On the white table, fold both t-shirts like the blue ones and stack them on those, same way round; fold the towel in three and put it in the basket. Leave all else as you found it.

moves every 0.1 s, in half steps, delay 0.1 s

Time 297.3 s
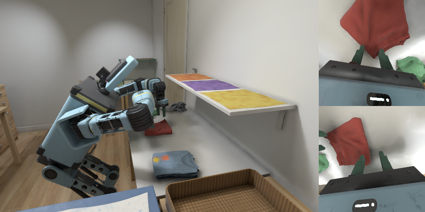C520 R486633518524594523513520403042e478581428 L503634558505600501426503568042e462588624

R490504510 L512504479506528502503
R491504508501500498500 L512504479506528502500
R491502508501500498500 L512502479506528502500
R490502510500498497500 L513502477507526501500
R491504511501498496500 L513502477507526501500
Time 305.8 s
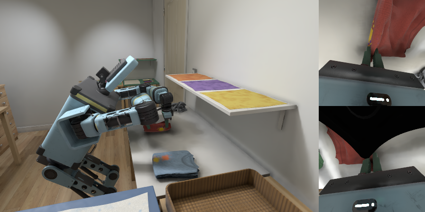C520 R479642533528594518516514402008e483581449 L511643539501599514483486598008e472591599

R495460496491500498500e490464510 L495458496491500498500
R495460496491500498500 L494462498493498499500
R494464498493498499500 L494464498493498499500
R494470498493498499500 L496470499493500499500
R497482498 L498482499
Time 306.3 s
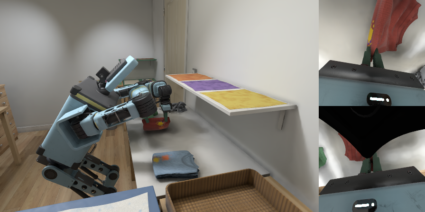C520 R478632533529595511517506402008e481574452 L509632538502600506482494598008e470587602

hold
hold
hold
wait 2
R502500501 L502500501
R506500502 L506500502 B498500500
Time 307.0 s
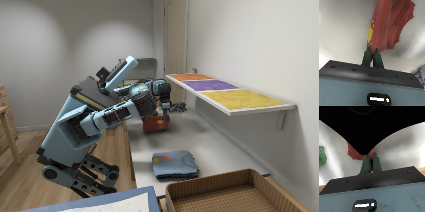C520 R478630533529595510517505402008e481573452 L509631538502600506483495598008e470587602

R512500501 L510500503 B495500500
R513500503 L513500503 B492500500
R518498503 L518500503 B490499500
R522500504 L522500504 B488499500
R525500504 L528500504 B487499500
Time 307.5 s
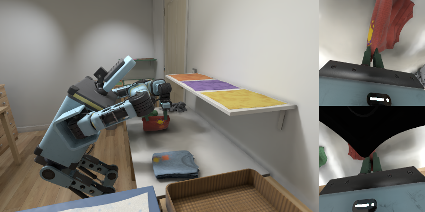C520 R478630533529595510517505402008e477574451 L509631538502600506482495598008e466587600

R526498505 L528500504 B486499500
R529498505 L528500506 B486499500
R529500505 L528498506500500497500 B486499500
R529500505 L531500506 B485499499
R526500505 L528500504 B486499499
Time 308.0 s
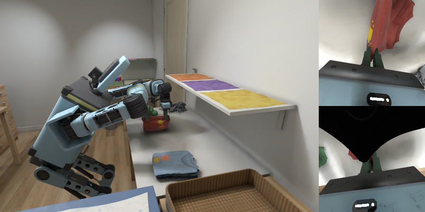C520 R478630533529595510517505402008e470576450 L509631538503600505483495598008e459588595

R524500506 L525500504e501494486 B487499500
R522500504 L522500504 B489499500
R518500503 L519500505 B491499500
R513500503 L515500504 B493499500
R509500502 L509500502 B496499500
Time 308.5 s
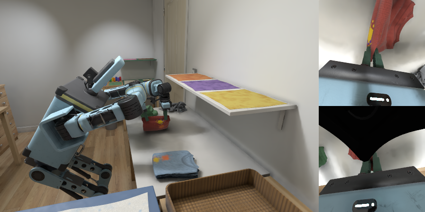C520 R478630533529595510517505402008e464577450 L509631538503600505483495598008e454587590

hold
R503500500
hold
hold
L500500500
hold
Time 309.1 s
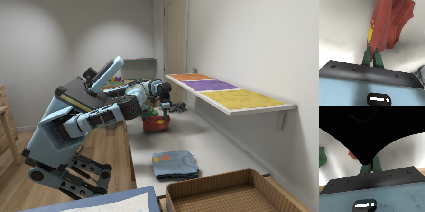C520 R478630533529595510517505402008e464577450 L509631538503600505483495598008e454588590

hold
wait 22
R495488496498500499500 L495488496498500499500
R489476494496498499500 L492476494497498498500
R488470493496498499500 L488468493496498499500
R489470491496498499500 L488468493496498499500
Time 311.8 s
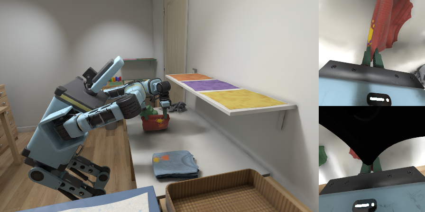C520 R476626532530595508518503402008e463575450 L507626537504600503482498598008e453586591

R489470489494498498500 L491468493496498499500
R489468489494498498500 L489468491496498499500
R489468489494498498500 L489466491494498498500
R489466489494498498500 L489466491494498498500
R490466487494496498500 L489466491494496498500
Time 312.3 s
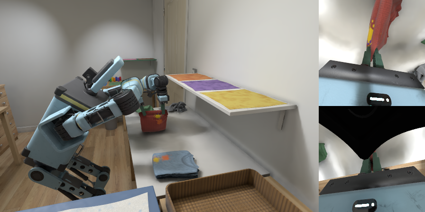C520 R474617528532595504520498402008e461569449 L504617535505600499480502598008e452582592

R488464486494494498500 L489464491494494498500
R488460483493492499500 L489460491494492498500e493478502
R489458481493490499500 L487458490493490499500e492474501
R490458480491490498500 L487458490493490499500
R490460477490490500500 L489460491493490499500
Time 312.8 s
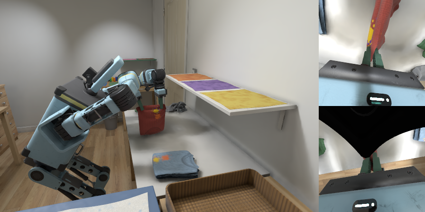C520 R471606524533594501528491404008e458564446 L501606532507599493473509596008e450577592

R493466479493490499500 L491466493493488499500
R496474482491488498500e496496492 L492474494491488498500
R501482483490486497500e507514498 L492482497490486497500
R504486485490484497500e513522500 L493486499490484497500
R504490485488484496500e513522503 L494488501490484497500
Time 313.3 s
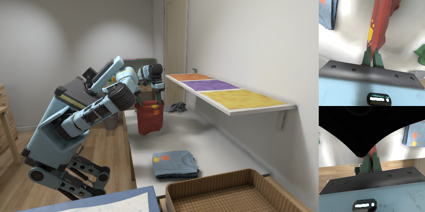C520 R470599519535594497539483410008e458565445 L499600531510598486461517591008e449574595

R505490484488482496500e512522504 L496490502488482496500
R507492485488482496500e508518499 L495494504488482496500
R508494486488482496500e506512499 L495492506488482496500
R507492488488482496500e506510499 L495492506490482497500
R509494489488482496500e506512499 L495492506490482497500
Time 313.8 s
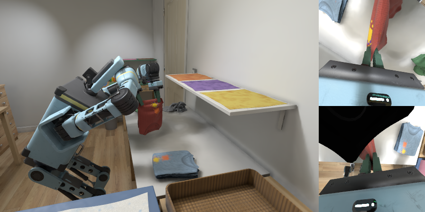C520 R472597515539592494553472420008e460569445 L497597532517596478448528580008e447575603

R509494489488482496500e502506497 L497494508488482496500
R510494490488482496500e501502496 L497494508488482496500
R510494490488482496500 L495494509488480496500
R510496490488480496500 L498496509490480497500
R512496491488480496500 L499496507490482497500
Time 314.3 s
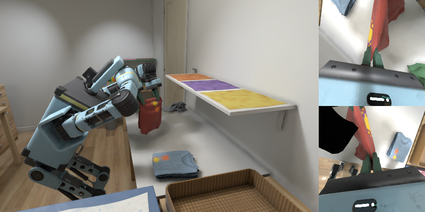C520 R475596512544589491565462434008e461570444 L496596534526592471436538566008e445576610

R513496493489482494500 L499496507488482496500
R512494494491482493500 L501496508489482494500
R511494496491482493500 L501496508491482493500e487496523
R514496495492482491500 L501494508493482489500
R515496497493482489500 L503494510493482489500
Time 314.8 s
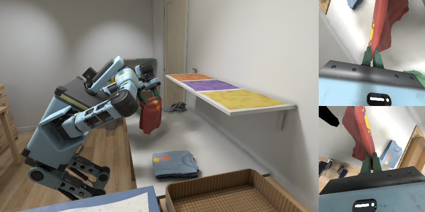C520 R478594510551585492572452450008e460570441 L497594536537588468429548551008e442576616

R518494499494482488500 L504496508493482489500
R521494499494482488500e491488483 L503496510493482489500
R520496498493482489500e489486481 L501496508493482489500
R520496498493484489500e491490483 L501496508496482489500
R521496499495484491500e492494484 L504496508496482489500
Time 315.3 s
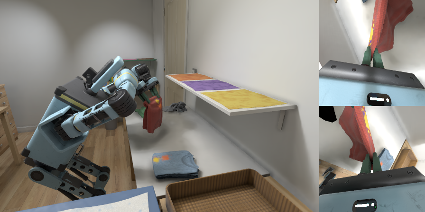C520 R484593510561579496573442465008e458568437 L497593538551581471427558535007e439576621

R523496500495482491500 L504496508495482491500
R523496500493482489500 L503496510493484489500
R523496500493484489500 L503496510493484489500
R522496502493484489500 L501496508495484491500
R522496502496484489500 L502496507495484491500
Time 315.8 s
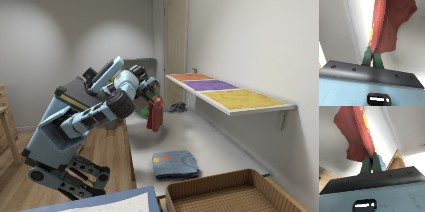C520 R490592510568573502572433480008e458569434 L498592541562574475428567521007e438575623

R523496500495484491500 L502496507495484491500
R522496502495484491500 L501496506495484491500e494492505
R520496503495484491500 L501496506495484491500
R517498501495486491500e505516491 L502496504495484491500
R517498501496486489500 L502496504495486491500
